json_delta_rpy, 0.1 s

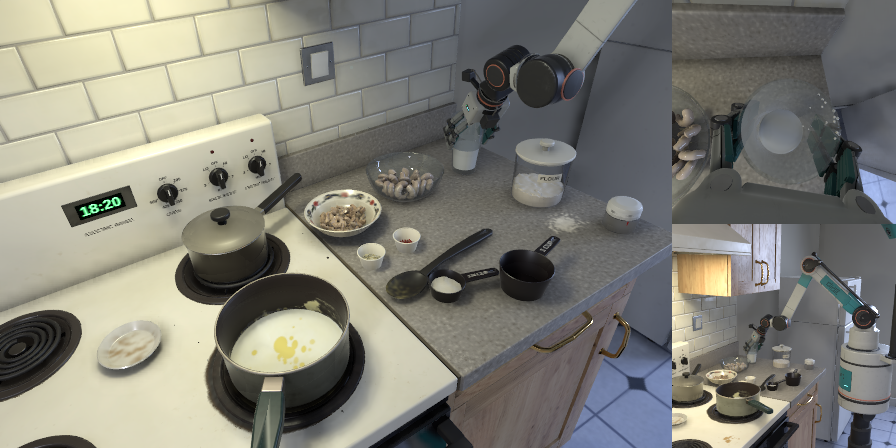R 522 -543 93, 25 -50 -83, -90 -44 -1, 82. Camera 554 569 589, 24 -79 -57, -97 -24 -7

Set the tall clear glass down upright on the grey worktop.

{"arm": {"grip": 0.60}}
